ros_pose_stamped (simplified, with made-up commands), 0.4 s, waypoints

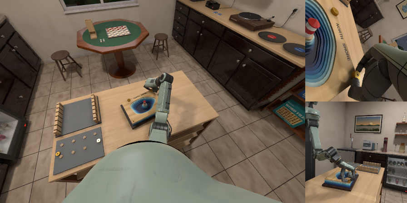R 758 -98 63, 29 -13 -95, 54 84 4, 7, tips 22 37 128, 24 75 130, 8 52 78, -13 50 70. Base. Camera 103 -10 796, 59 -9 -80, -15 -99 0
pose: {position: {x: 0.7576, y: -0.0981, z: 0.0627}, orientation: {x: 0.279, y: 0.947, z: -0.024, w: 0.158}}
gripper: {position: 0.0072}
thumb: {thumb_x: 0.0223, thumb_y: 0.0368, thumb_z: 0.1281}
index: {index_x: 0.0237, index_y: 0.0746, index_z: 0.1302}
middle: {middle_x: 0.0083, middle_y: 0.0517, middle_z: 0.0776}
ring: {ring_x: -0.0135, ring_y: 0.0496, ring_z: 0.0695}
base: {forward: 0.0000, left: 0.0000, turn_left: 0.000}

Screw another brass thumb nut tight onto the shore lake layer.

pose: {position: {x: 0.7544, y: -0.0993, z: 0.0609}, orientation: {x: 0.529, y: 0.845, z: -0.022, w: 0.076}}
gripper: {position: 0.0000}
thumb: {thumb_x: 0.0225, thumb_y: 0.0426, thumb_z: 0.1259}
index: {index_x: 0.0248, index_y: 0.0672, index_z: 0.1270}
middle: {middle_x: 0.0083, middle_y: 0.0545, middle_z: 0.0757}
ring: {ring_x: -0.0135, ring_y: 0.0523, ring_z: 0.0675}
